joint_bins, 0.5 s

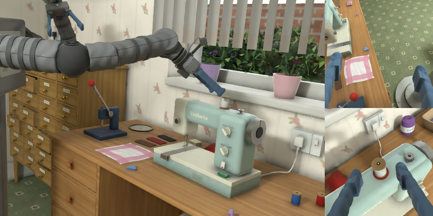R joints 86 14 -74 59 -148 65 19, 856 -52 346, 78 18 -60, 23 -97 0, 60. L joints 52 61 33 142 -94 133 -39, 236 256 514, 44 -65 -62, -89 -37 -25, 124. Camera 635 -1265 527, 3 98 -21, 100 -1 7

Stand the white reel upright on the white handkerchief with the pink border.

123 115 131 101 132 112 121 123 128 128 128 128 128 128 128 255
